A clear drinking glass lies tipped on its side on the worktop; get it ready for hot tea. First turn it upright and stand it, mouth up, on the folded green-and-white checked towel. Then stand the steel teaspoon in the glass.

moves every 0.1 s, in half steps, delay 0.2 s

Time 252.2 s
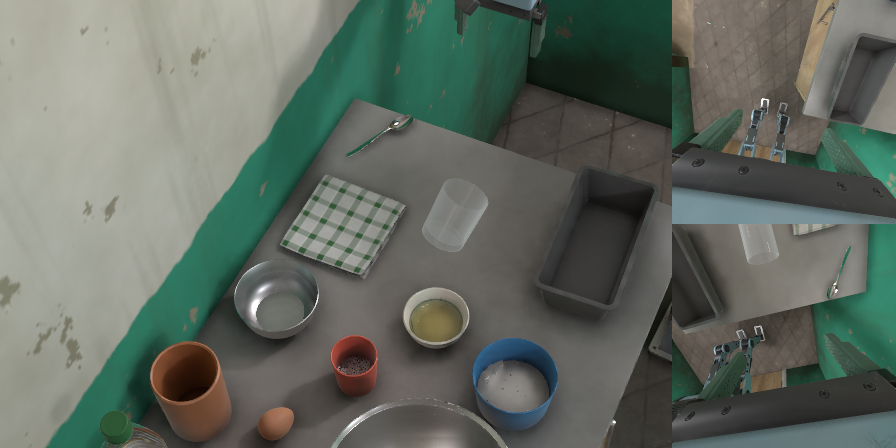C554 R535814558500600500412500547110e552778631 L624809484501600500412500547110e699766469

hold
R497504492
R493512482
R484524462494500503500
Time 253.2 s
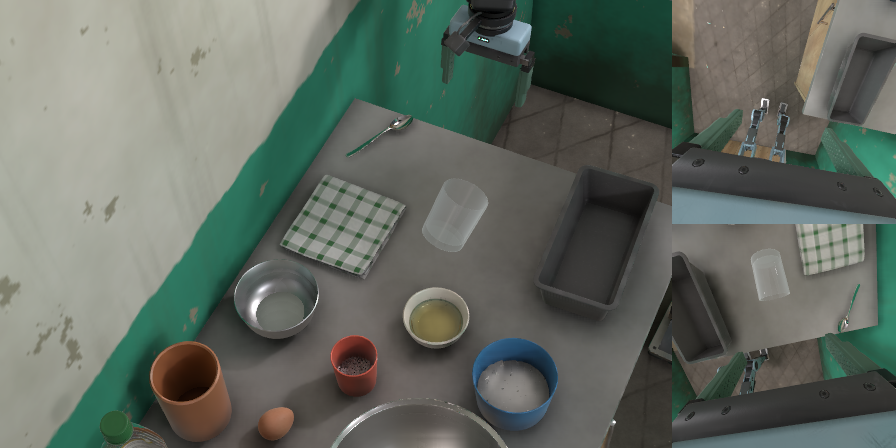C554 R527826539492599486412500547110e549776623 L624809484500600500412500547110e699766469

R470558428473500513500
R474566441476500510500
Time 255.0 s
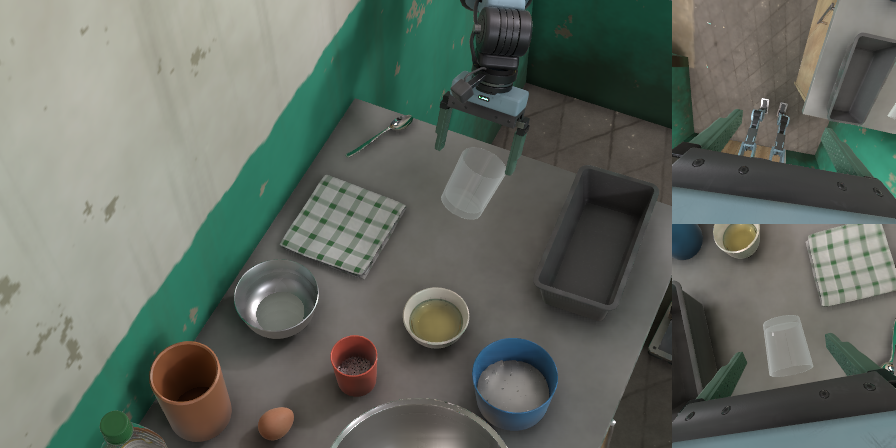C554 R524850529479590462412500548110e545793625 L624809484500600500412500547110e699766469

hold
hold
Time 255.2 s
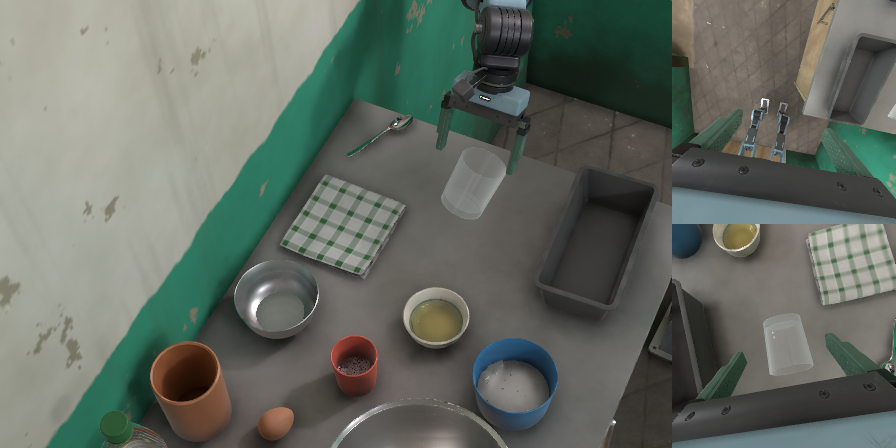C554 R524850529479590462412500548110e545793626 L624809484500600500412500547110e699766469

R504506507
R507516513e504512518
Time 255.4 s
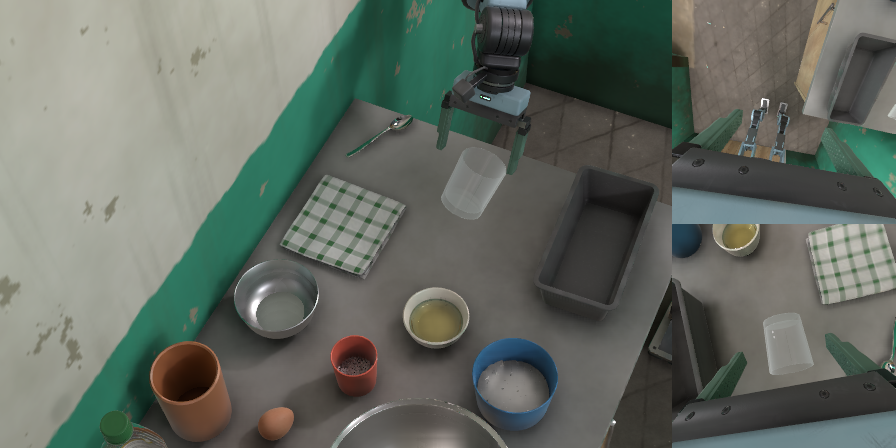C554 R524850529479590462412500548110e545793626 L624808484500600500412500547110e699766469

R504536507499500499500e499530507
R500556497
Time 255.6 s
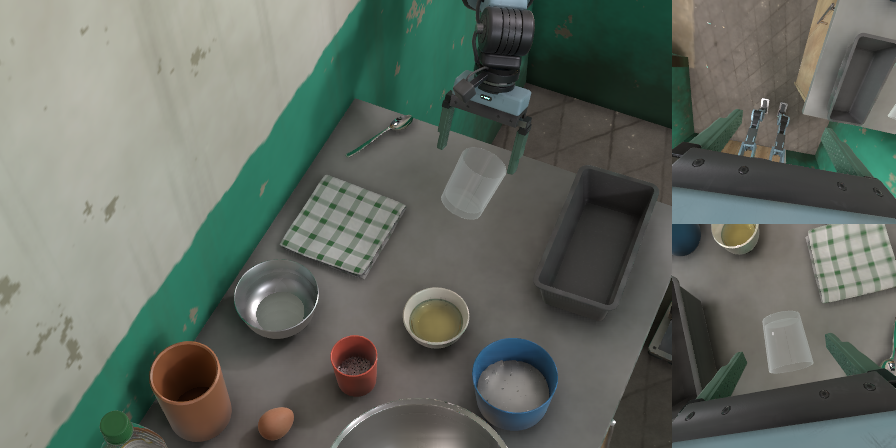C554 R525851530479590462412499548110e545793627 L624809484500600500412500547110e699766469

R494564489
R491556483
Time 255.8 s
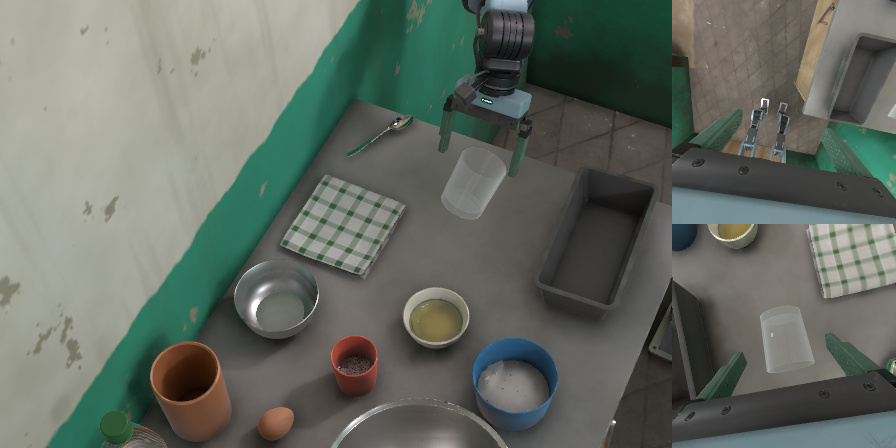C554 R525856530479590461412500548110e545796628 L624808484500600500412500547110e699766469

R493542484
R496530487
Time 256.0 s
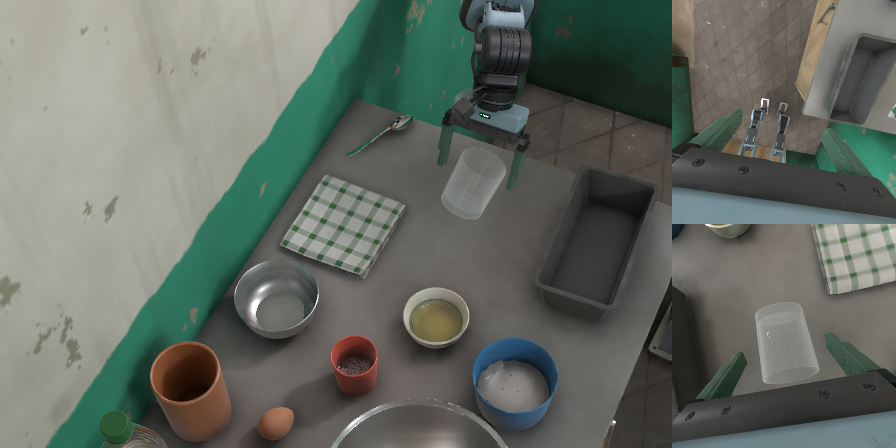C554 R524863529479590462412500548110e544805627 L624809484500600500412500547110e699766469

R497520492
R497512494
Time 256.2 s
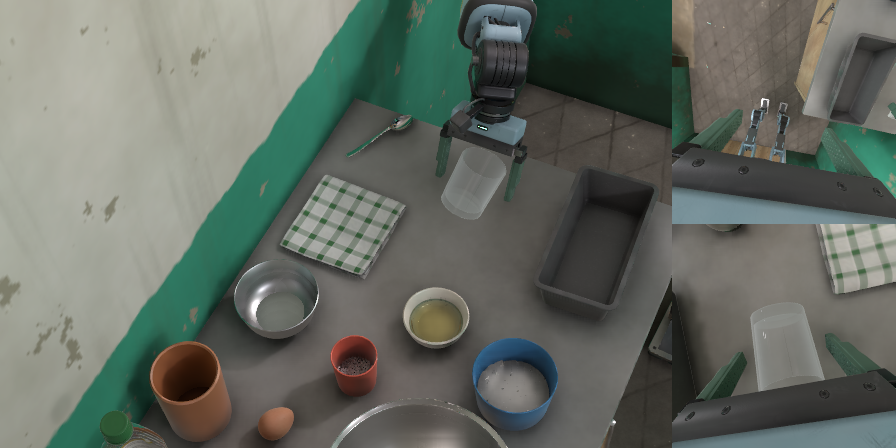C554 R524867527479590461412501548110e544817625 L624809484501600500412500547110e699766469

R497504497
hold
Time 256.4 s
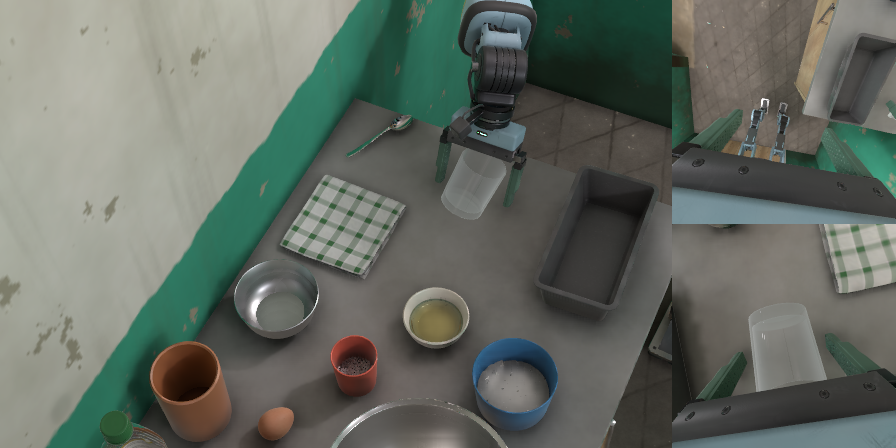C554 R523869527479590462412500548110e545821624 L624808484500600500412500547110e699766469

hold
R500500500500500500460
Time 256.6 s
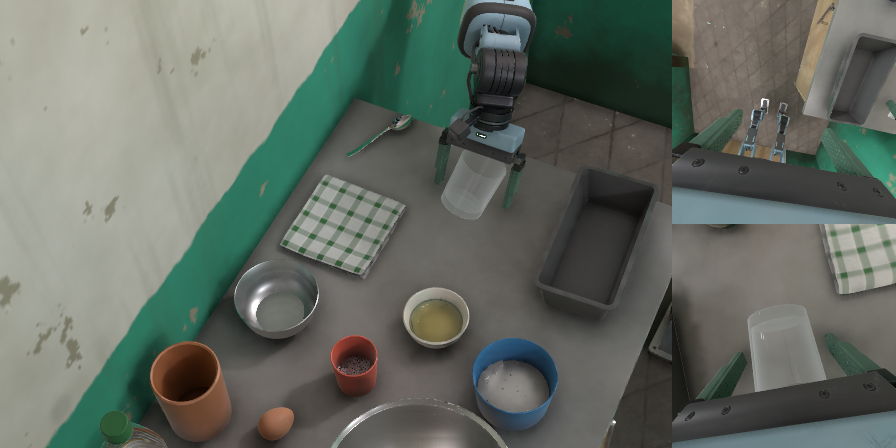C554 R523869526479590462412500548110e545822624 L624809484500600500412500547110e699766469

R500500500500500500460
R500500500500500500460
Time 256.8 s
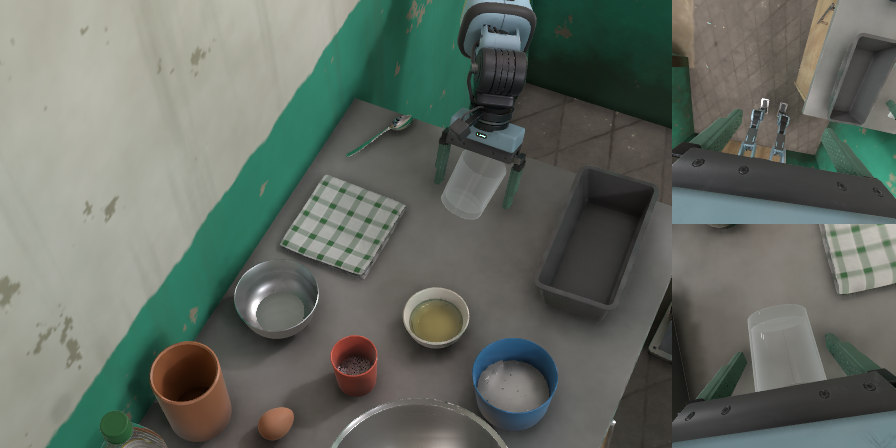C554 R523869526479590462412500548107e545822624 L624808484500600500412500547110e699766469

R500500500500500500460
R500500500500500500490
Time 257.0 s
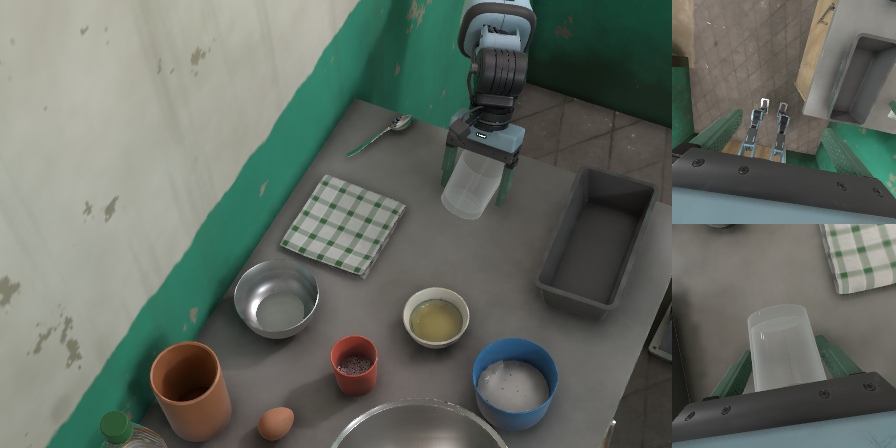C554 R523869526479590462412500548079e545822624 L624809484500600500412500547110e699766469

R500500500500500500490
R500500500500500500490
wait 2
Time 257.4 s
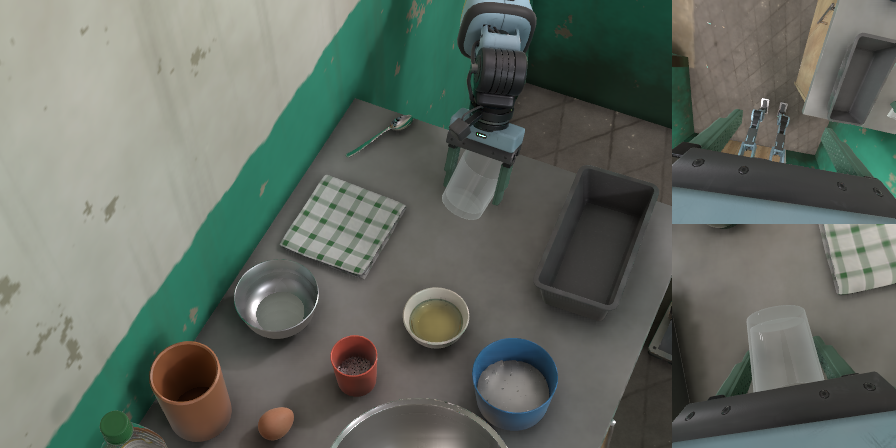C554 R523869526479590462412500548076e545822624 L624809484500600500412500547110e699766469

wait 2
R500490500
R500478500501498501500
R497456500506492506500
R494442500511486508500
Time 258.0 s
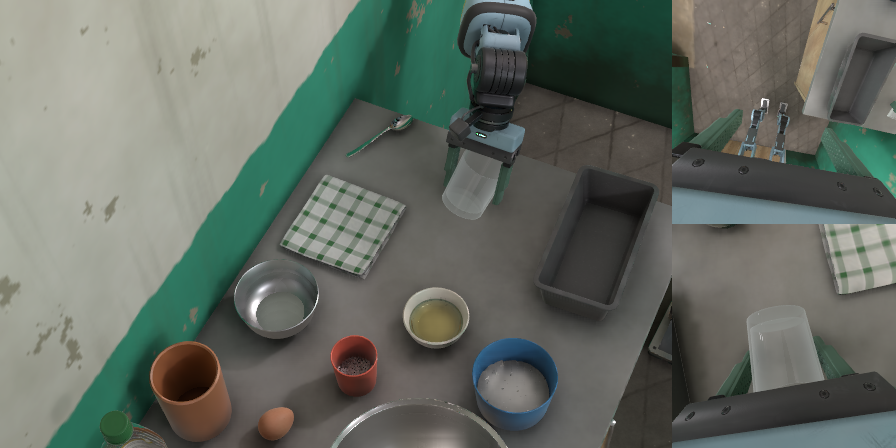C554 R523869526479590462412500548076e545822624 L624809484500600500412500547110e699766469

R489446497517480511500
R483458497523476514500
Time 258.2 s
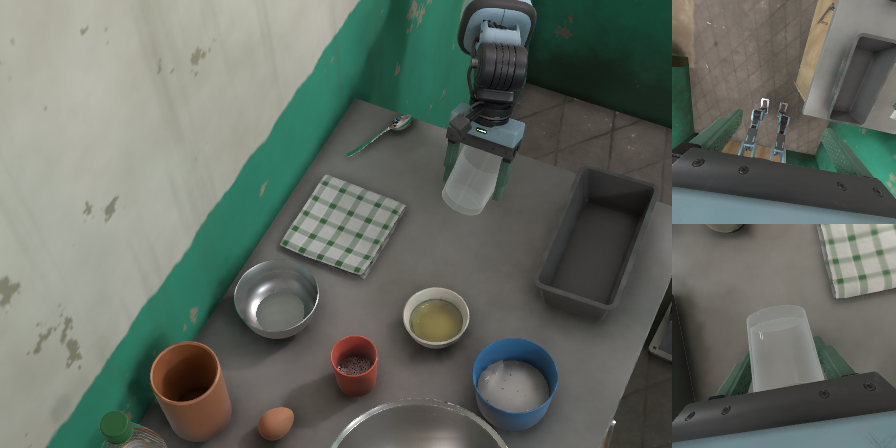C554 R523865527479590463411498546076e544821623 L624809484501600500412500547110e699766469

R480470497524476515500
R477476497524476515500
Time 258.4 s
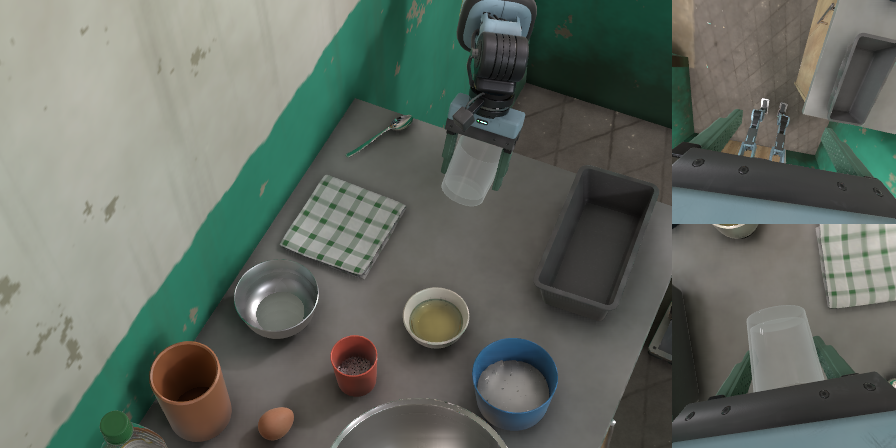C554 R522859527478592467408492539076e543823620 L624808484500600500412500547110e699766469

R476480496524474515500
R473484496521474515500
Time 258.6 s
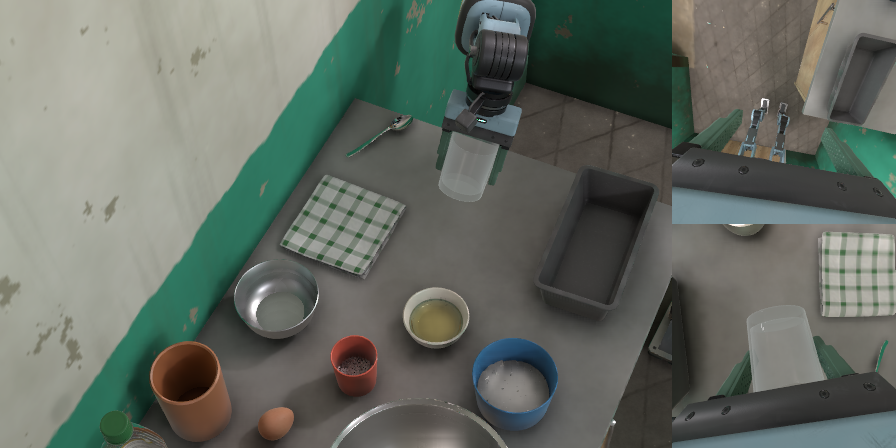C554 R519855526475593474406483529076e542826614 L624809484501600500412501547110e699766469

R472488497521476515500
R470490496524476515500
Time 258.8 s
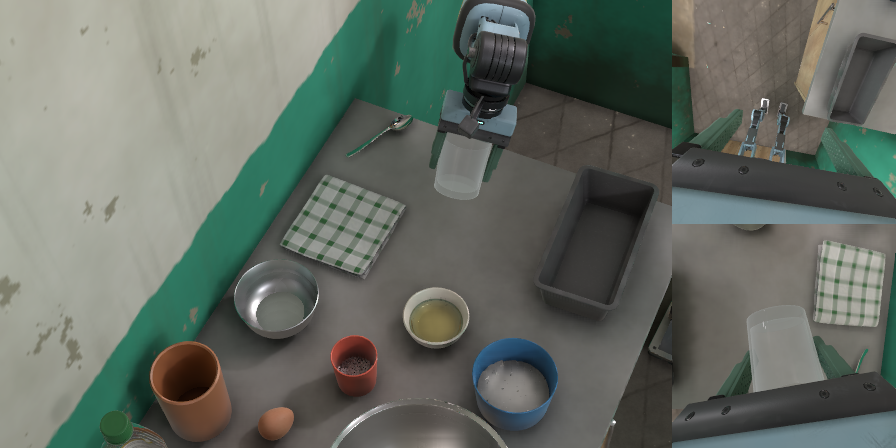C554 R517853526473594480405476517076e542827609 L624808484500600500412500547110e699766469

R469492495524476515500
R469496495523474514500
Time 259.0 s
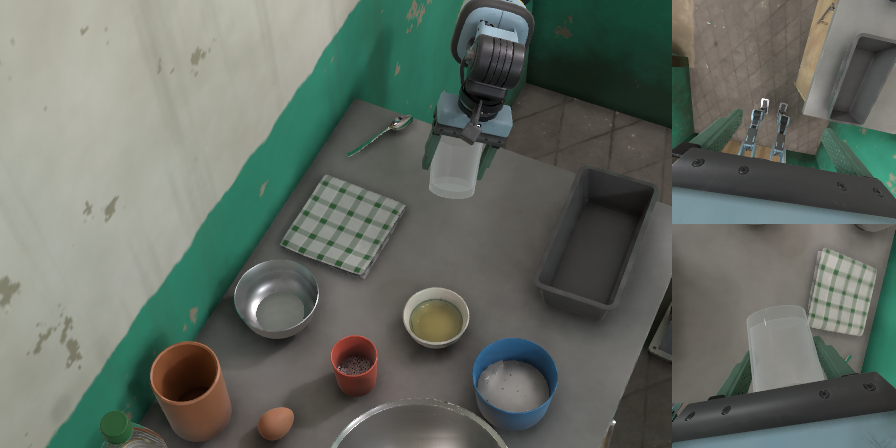C554 R514852526469594485405470506076e541827605 L624809484500600500412500547110e699766469

R470498496523474514500
R470496496523476517500
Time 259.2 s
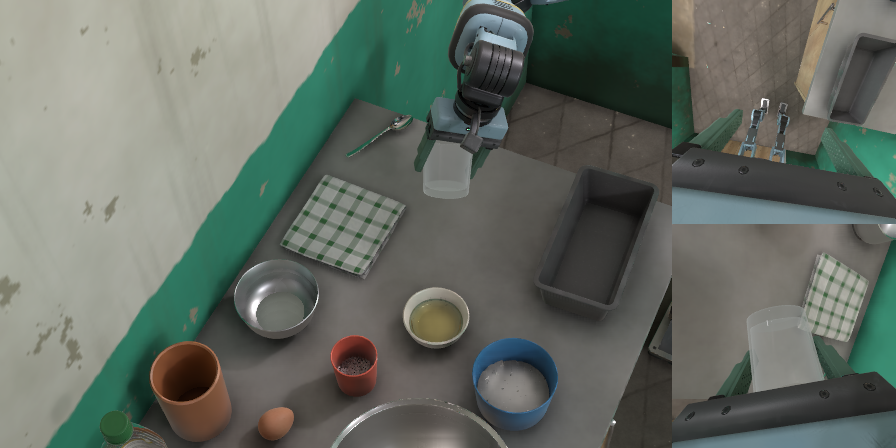C554 R510851525465593491407464494076e541827601 L624809484500600500412500547110e699766469

R470496496523476517500
R469496495523474514500
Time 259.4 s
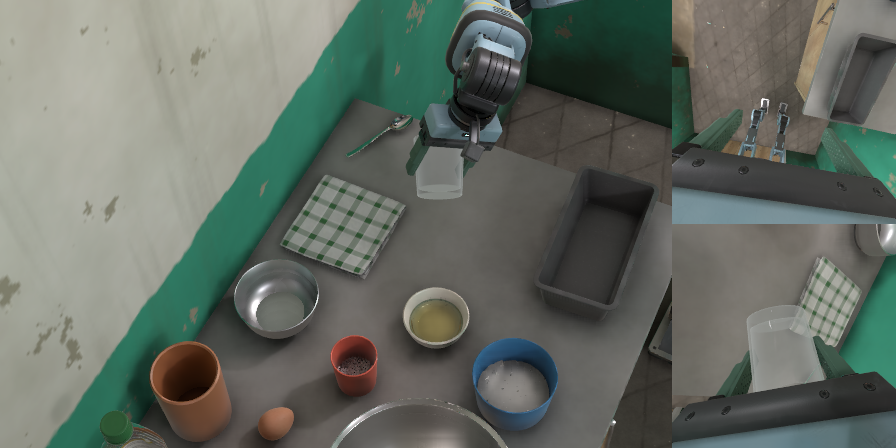C554 R507851525461592495410461481076e540827599 L624809484500600500412500547110e699766469

R469498495523474514500
R469498495521476515500
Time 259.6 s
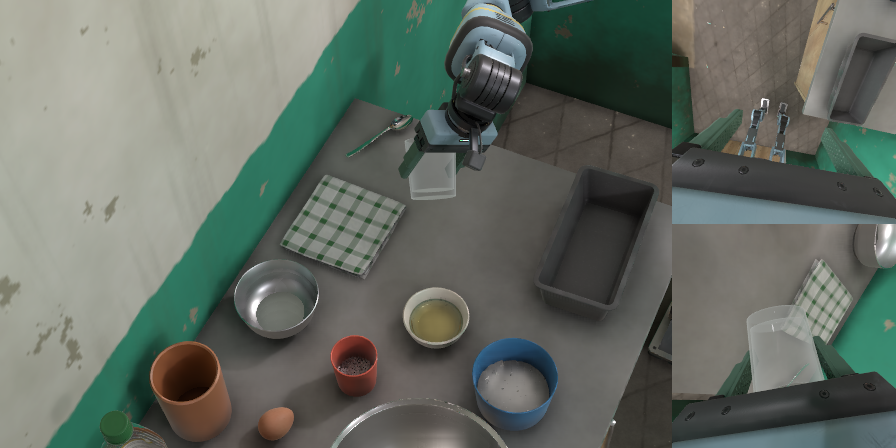C554 R503851524455589500415457470076e540827596 L624809484500600500412500547110e699766469

R469496495521476515500
R470496493524474515500
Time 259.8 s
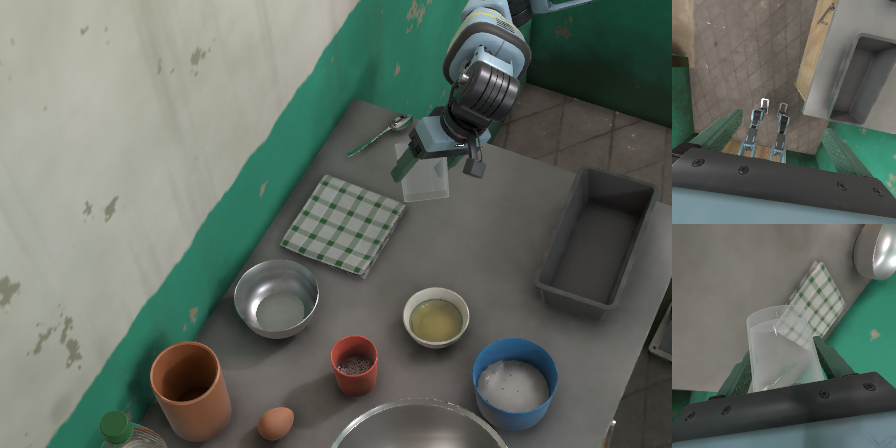C554 R500851524451587503421457457076e540826594 L624809484500600500412500547110e699766469

R470496493524474515500
R470496493523476514500
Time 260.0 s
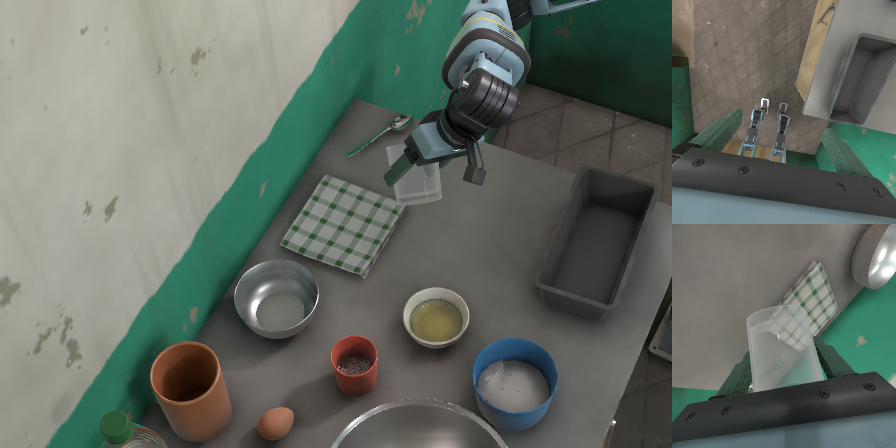C554 R496851523446584506427456447076e540826593 L624809484500600500412500547110e699766469

R469496495523476514500
R470496493523474514500
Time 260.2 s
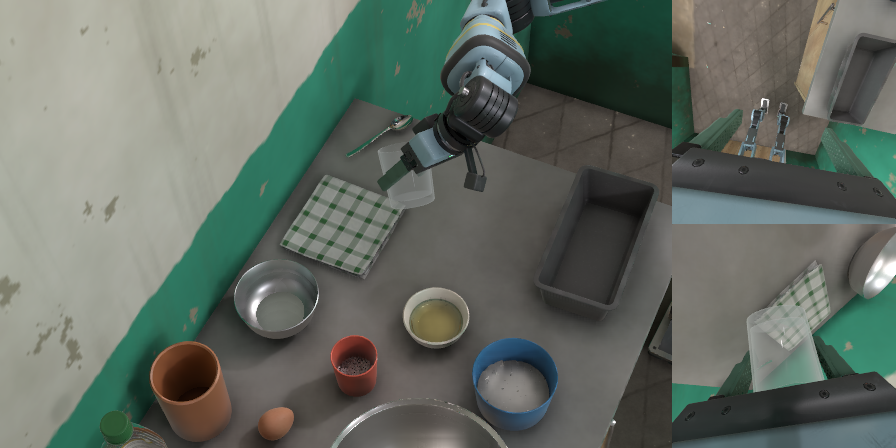C554 R493851522440580508436458436076e540825592 L624809484500600500412500547110e699766469

R470496493521474515500
R470498493521476515500
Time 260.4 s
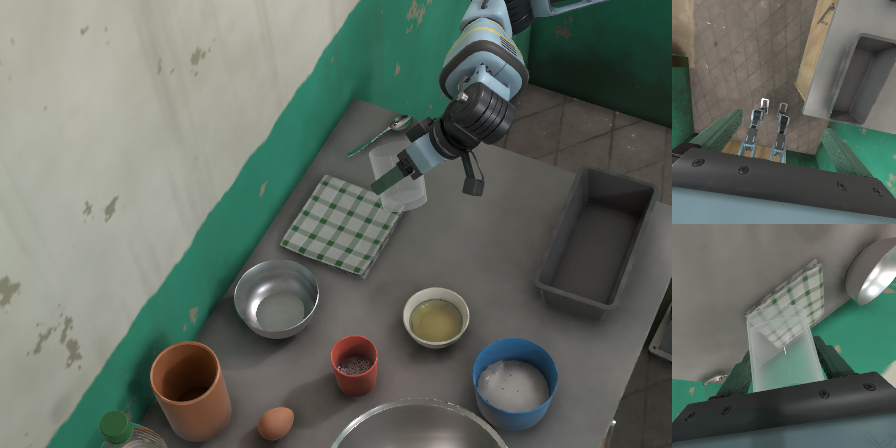C554 R489850522435576509444461426076e540825591 L624809484500600500412500547110e699766469

R470496493524476515500
R470496493524474515500
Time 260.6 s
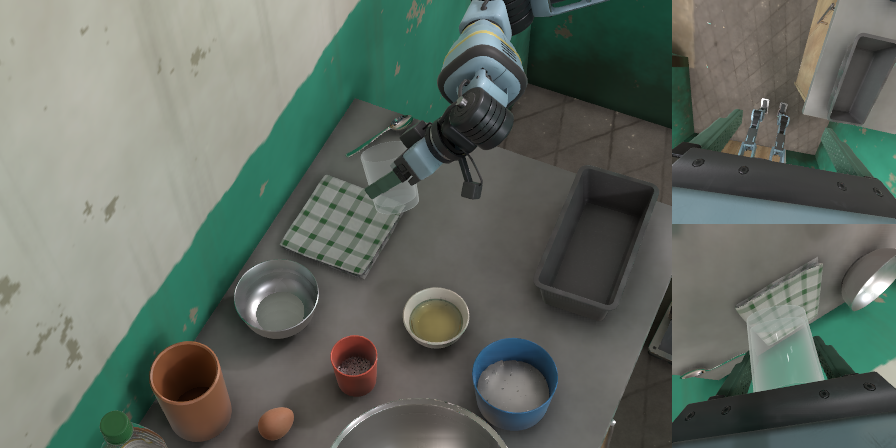C554 R486850521430571509454465418076e540825590 L624809484500600500412500547110e699766469

R470496493523474514500
R470498493523474514500
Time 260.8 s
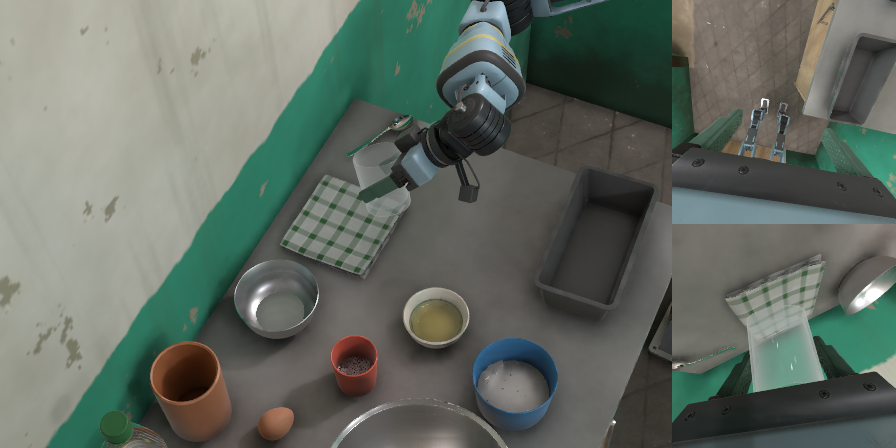C554 R482850520426566509464471412076e540824590 L624809484500600500412500547110e699766469

R469498492523476514500
R467500493523476514500
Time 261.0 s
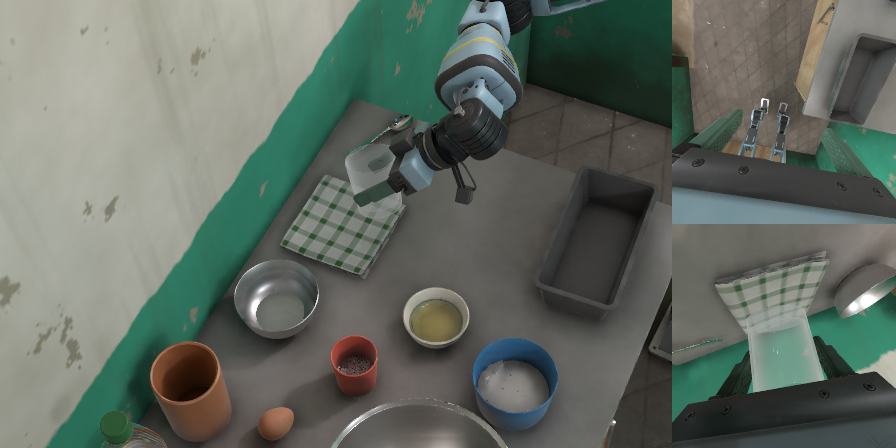C554 R479850520421562507475477406076e540824590 L624809484500600500412500547110e699766469

R462504490523476514500
R458512489520476514500
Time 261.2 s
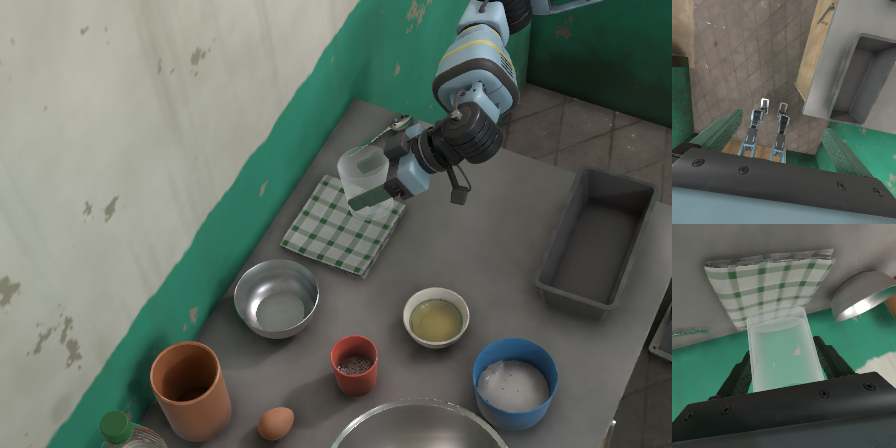C554 R475850519418557504484485402076e539824591 L624809484500600500412500547110e699766469

R467522490513484510500
R482530496507492504500
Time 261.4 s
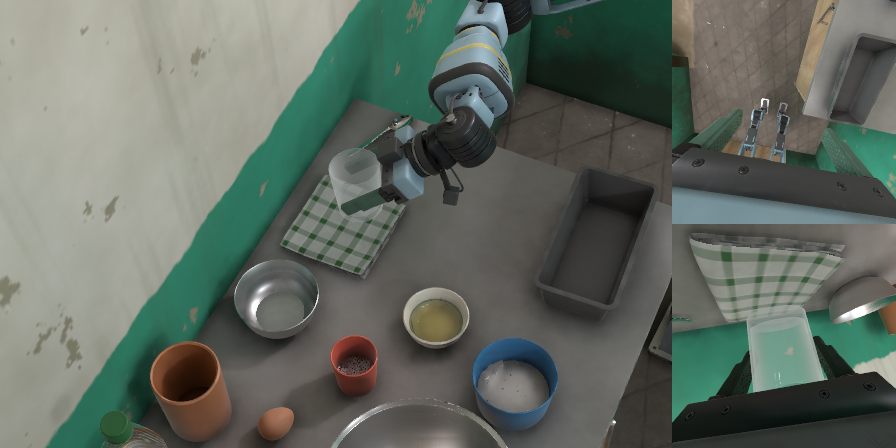C554 R471850518415552501494493400076e539824591 L624809484500600500412500547110e699766469

R494520497
R500506500
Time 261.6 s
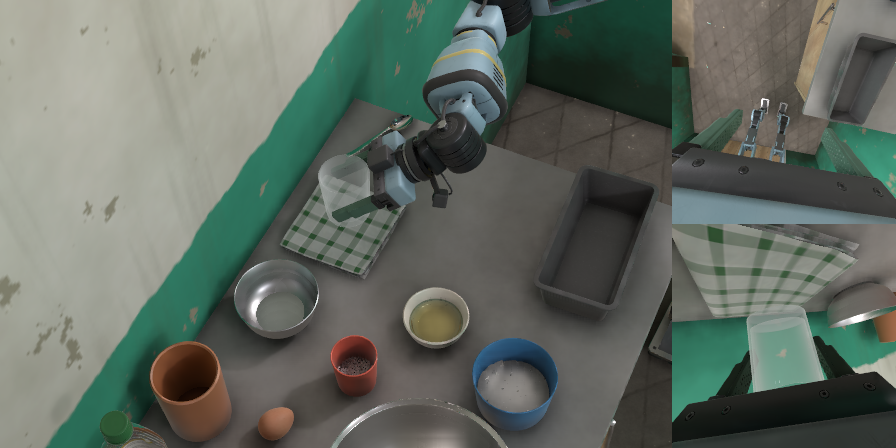C554 R467853517413549498501499400076e540825590 L624809484500600500412500547110e699766469

hold
hold
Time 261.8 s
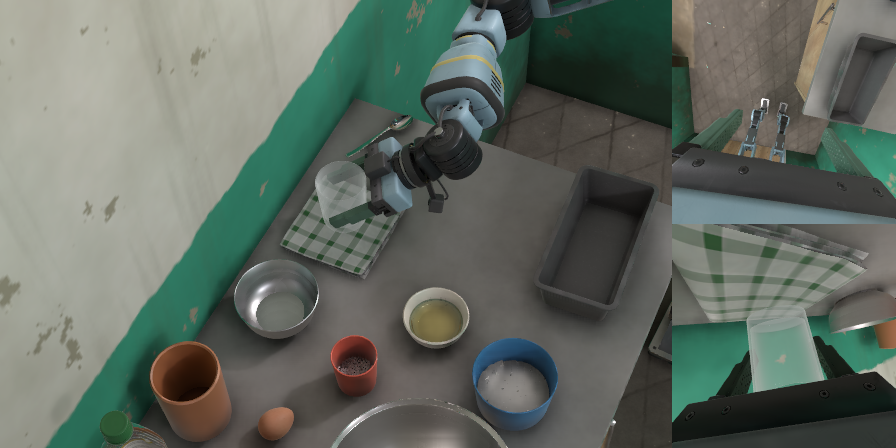C554 R466856517412548498503500400076e540825590 L624809484501600500412500547110e699766469

R500504500
R500512500
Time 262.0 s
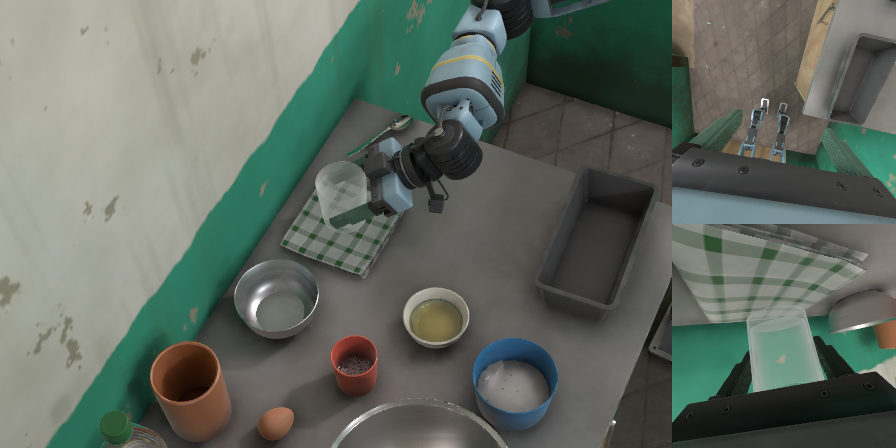C554 R466856517412548498503500400076e540825590 L624808484500600500412500547110e699766469

R501516499
R500516500
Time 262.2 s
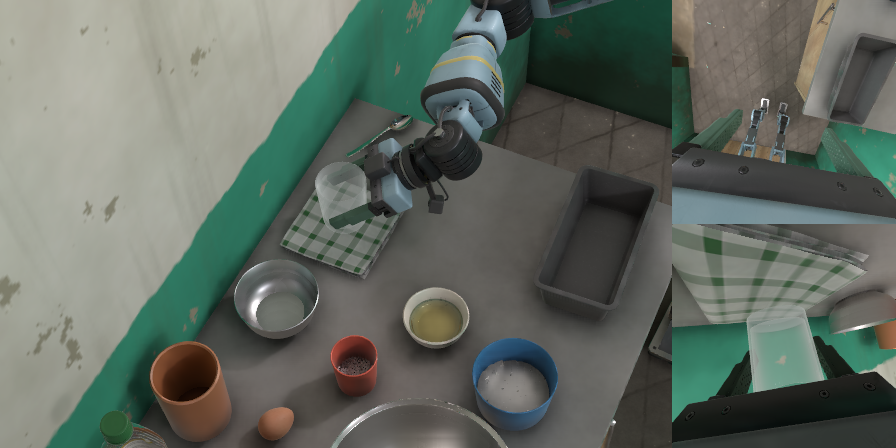C554 R466856517413548498502500400076e540826590 L624809484500600500412500547110e699766469

R501512501
R501508501
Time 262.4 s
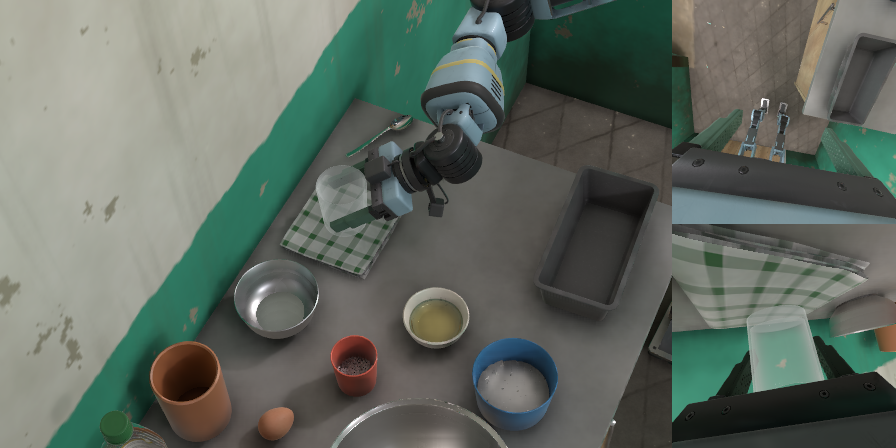C554 R466858516413548498502500400076e540826590 L624809484500600500412500547110e699766469

hold
hold
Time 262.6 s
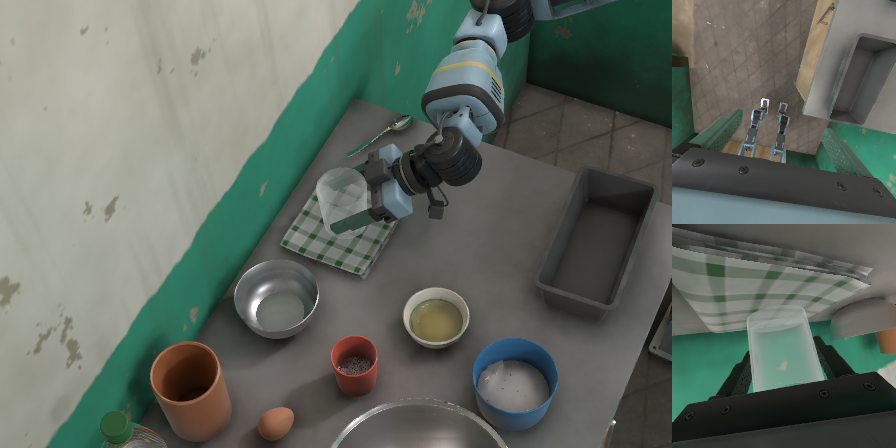C554 R466860517412548498502500400076e540827590 L624809484501600500412500547110e699766469

R500502500500500500528
hold
hold
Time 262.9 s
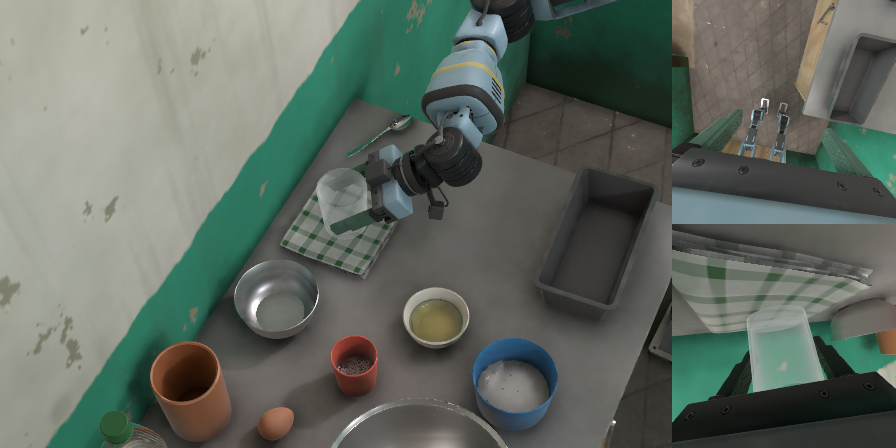C554 R466860517412548498502500400076e540827590 L624809484500600500412500547110e699766469

R500500500
hold
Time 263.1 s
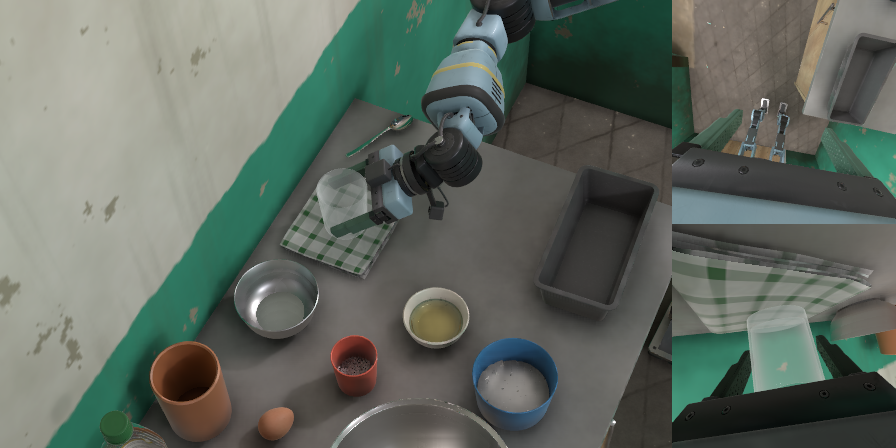C554 R466860517412548498502500400093e540827590 L624809484500600500412500547110e699766469

hold
R503488500
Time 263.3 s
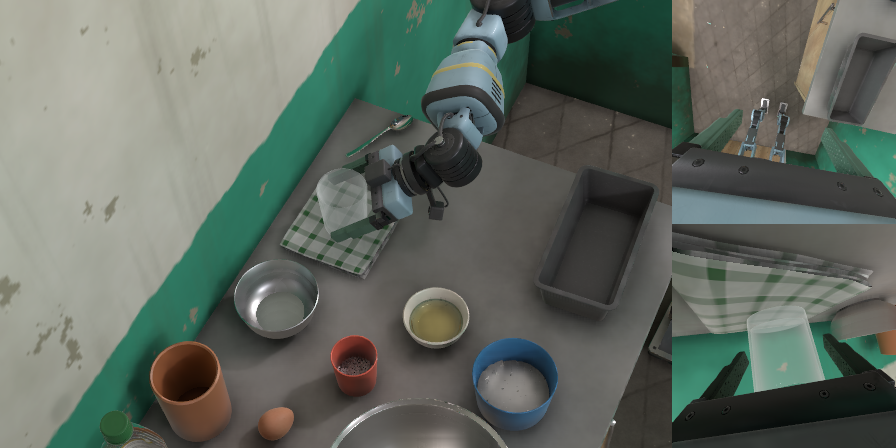C554 R466860517412548498502500400104e540827590 L624809484500600500412500547110e699766469

R506472500
R511446503
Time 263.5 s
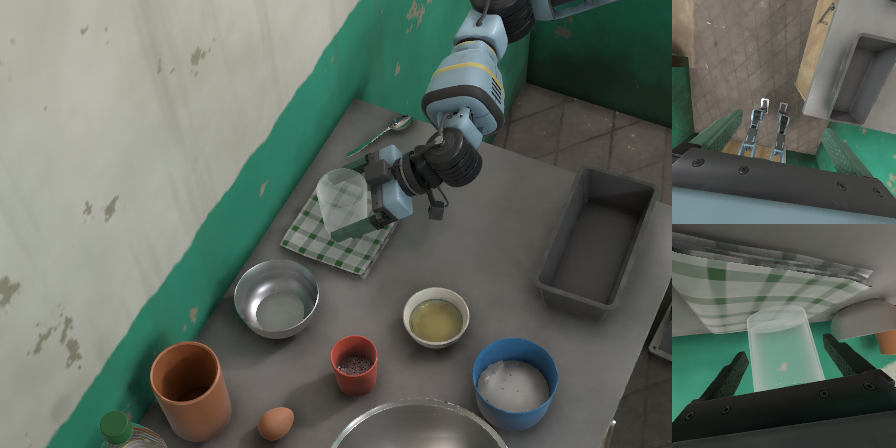C554 R466860517412548498502500400104e540827590 L624809484500600500412500547110e699766469

R514428506499504501500
R511428511492514500500
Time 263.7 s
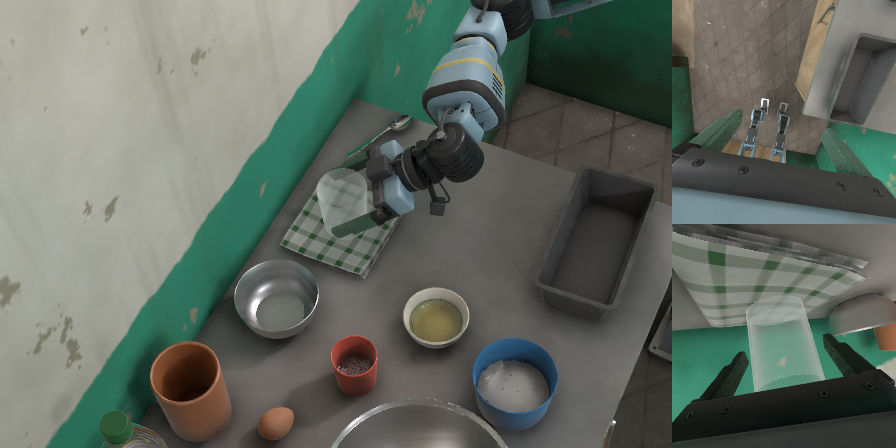C554 R467856517412548498502500400104e540826590 L624809484501600500412500547110e699766469

R509442517484526496500
R506458517482532496500
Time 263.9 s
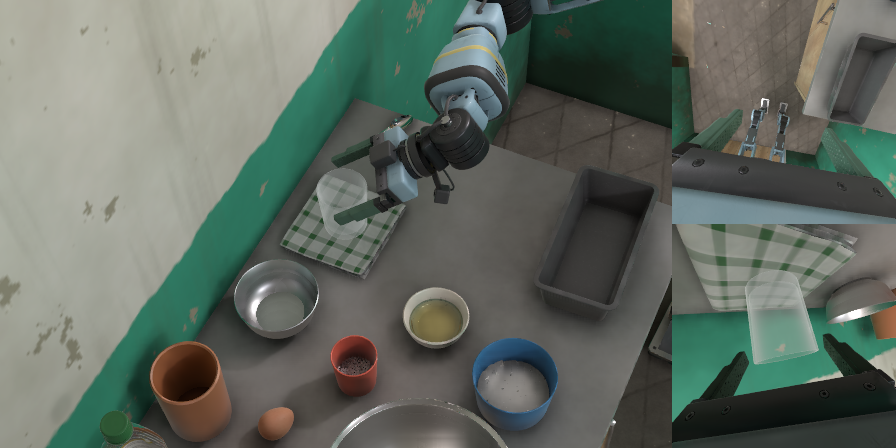C554 R469847517412548499500498400104e539824591 L624808484500600500412500547110e699766469

R503470517482532496500
R503478520480532497500
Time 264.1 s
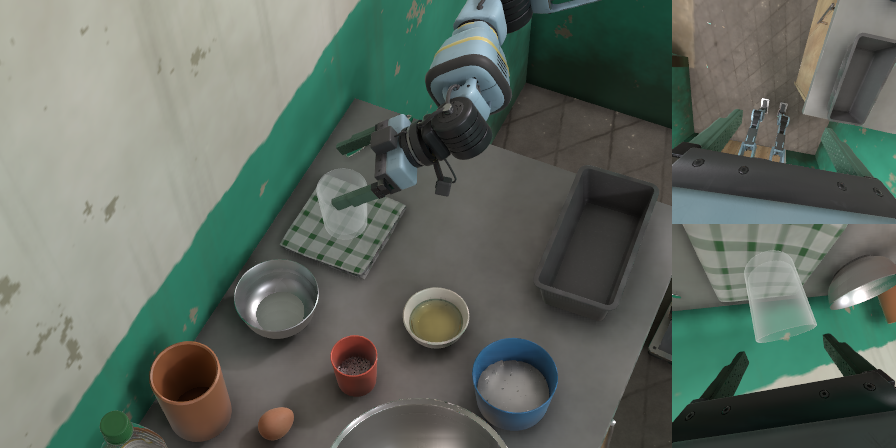C554 R469842519413550506489492401104e539822590 L624808484500600500412500547110e699766469

R503484525480532497496
R503490525482532496500e500492489
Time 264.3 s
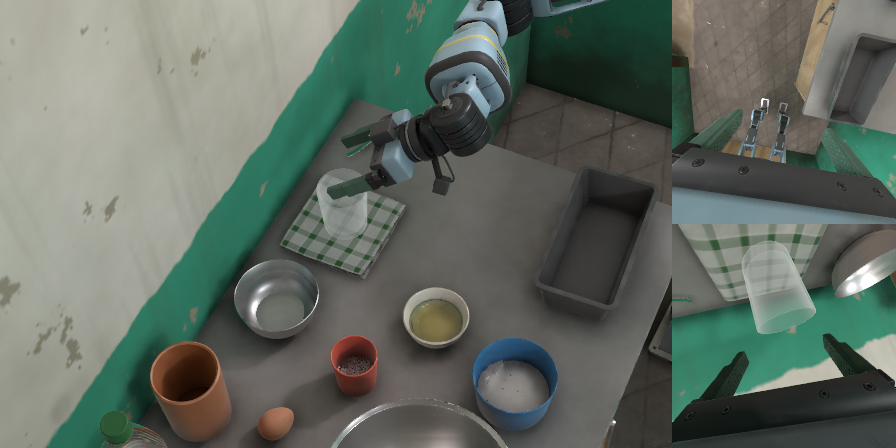C554 R470839521415552512477485404104e539822588 L624809484501600500412500547110e699766469

R504494527482532496495
R504496527482532496500
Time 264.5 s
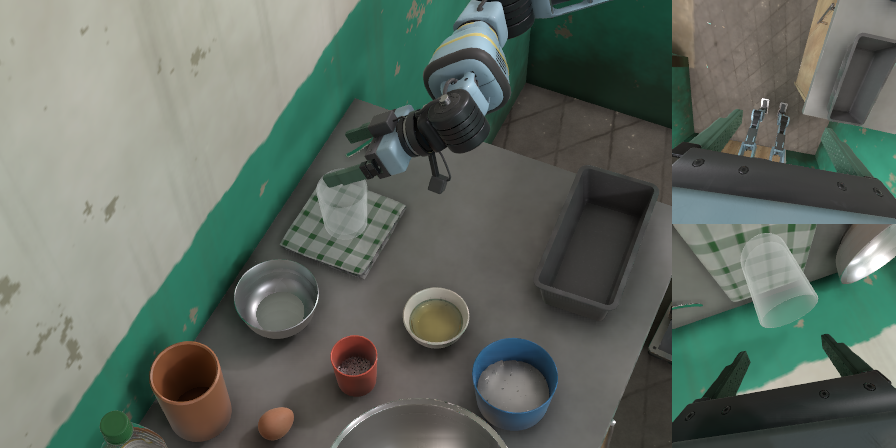C554 R470837524418554519465478409100e539822586 L624809484500600500412500547110e699766469

R503498528482532496494
R504500530480532497500
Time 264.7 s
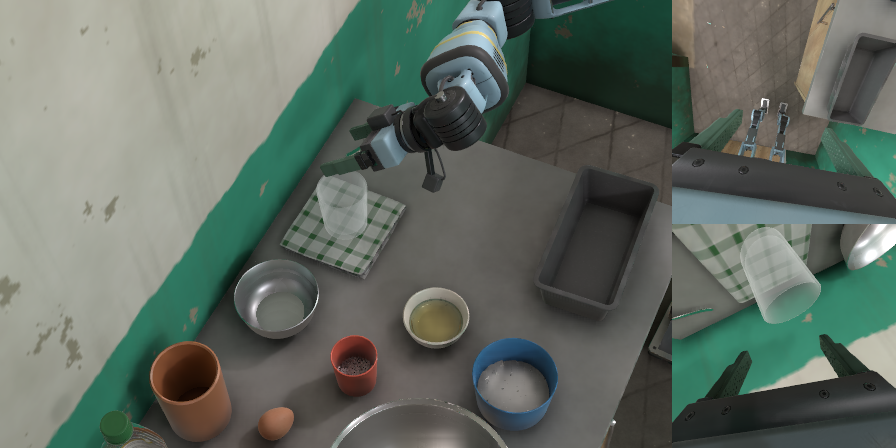C554 R471837527421557524454473416095e539821585 L624809484500600500412500547110e699766469

R506502528480532497495
R506504528480532494500
